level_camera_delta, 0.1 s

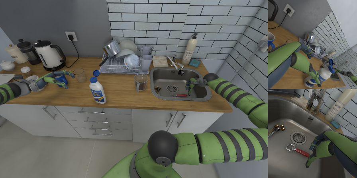R 435 671 612, -3 100 1, 6 -1 100, 42, tips 15 12 147, 23 69 144, 6 69 144. L -374 446 484, 97 24 1, 1 0 -100, 83, tips 16 8 144, 23 -89 144, 6 -89 144. Camera 1483, 0 73 69, 100 0 0

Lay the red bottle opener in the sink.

R491439466500500500501t500500500i500500500m500500500 L500500500500500500501t500501500i500499500m500500500
